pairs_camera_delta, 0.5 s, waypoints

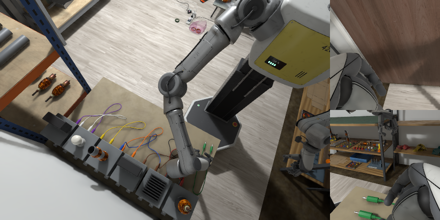R 193 221 873, 17 -22 96, 93 37 -8, 13, tips 16 30 122, 18 72 123, 7 47 80, -11 43 71. L 640 293 882, -28 39 87, -11 -92 38, 13, tips 16 -30 122, 18 -71 124, 7 -47 80, -11 -43 71. Base. Camera 1720, 8 -39 -92

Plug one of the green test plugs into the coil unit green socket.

R: position x=+24 y=-20 z=+30 rotation rx=+0.4 ry=-0.7 rz=-0.3 grip=-5 thumb thumb_x=+0 thumb_y=+1 thumb_z=+1 index index_x=+0 index_y=-2 index_z=+0 middle middle_x=+0 middle_y=+0 middle_z=+0 ring ring_x=+1 ring_y=+0 ring_z=+0 | L: position x=+0 y=+0 z=+0 grip=+1 thumb thumb_x=+0 thumb_y=+0 thumb_z=+0 index index_x=+0 index_y=+0 index_z=+0 middle middle_x=+0 middle_y=+0 middle_z=+0 ring ring_x=+0 ring_y=+0 ring_z=+0 | base forward=+0 left=+0 turn_left=+0.0
